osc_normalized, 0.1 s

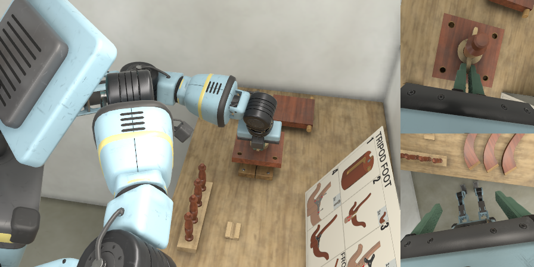R 363 -39 359, 0 0 -100, 0 -100 0, 110. L 696 303 109, 15 40 -90, 94 -35 0, 7. Base. Camera 371 -685 1018, 12 76 -64, 99 -16 0

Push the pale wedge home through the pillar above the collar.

[0.000, 0.000, 0.000, 0.000, 0.000, 0.000, -1.00, 0.002, 0.003, 0.000, 0.000, 0.000, 0.000, 0.50, 0.000, 0.000, 0.000]
